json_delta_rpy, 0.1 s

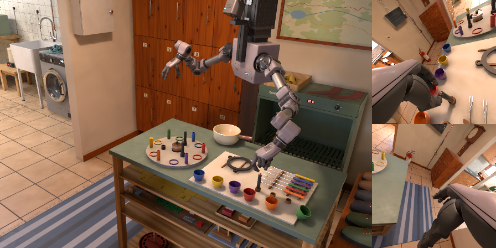R 459 -312 292, 0 0 -100, 100 0 0, 96, tips 15 -12 123, 26 105 124, 5 106 125, -16 106 122, -40 102 103. L 437 739 138, 0 0 -100, -97 25 0, 26, tips 15 -26 124, 22 -67 125, 5 -67 125, -11 -40 66, -27 -38 59. Base. Camera 1317 1761 931, -39 -83 -41, -91 41 3

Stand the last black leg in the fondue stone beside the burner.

{"left": {"position": {"x": 1.1, "y": -0.1, "z": -8.1}, "grip": 0.26}}
